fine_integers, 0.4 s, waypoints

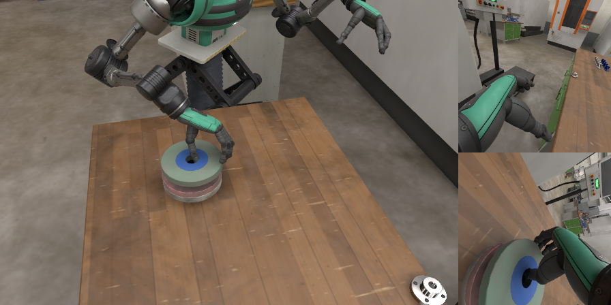R 314 -465 72, 28 -29 -91, 74 67 1, 49, tips 15 17 125, 21 81 125, 5 82 125, -12 75 122, -28 76 109. L 501 38 212, 7 -75 -66, -100 -1 -9, 96, tips 15 12 123, 21 -106 124, 4 -106 125, -13 -107 122, -28 -104 102. Camera 698 -986 678, -39 63 -67, 85 53 0
31368,-46495,7203,11155,25098,-2223,4927,1466,1746,12468,2143,8141,12547,460,8206,12512,-1223,7463,12198,-2770,7641,10904,50065,3779,21235,17224,-17727,8731,9600,1503,1195,12310,2112,-10563,12425,398,-10616,12531,-1257,-10692,12153,-2812,-10436,10223

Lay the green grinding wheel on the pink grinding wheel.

30962,-46574,5694,11112,25182,-2368,3446,1411,5233,11378,2088,5976,12148,467,6938,12245,-1225,7449,12196,-2764,7626,10904,50106,3822,21208,17224,-17726,8735,9600,1503,1195,12310,2112,-10563,12425,398,-10616,12531,-1257,-10692,12153,-2813,-10436,10223
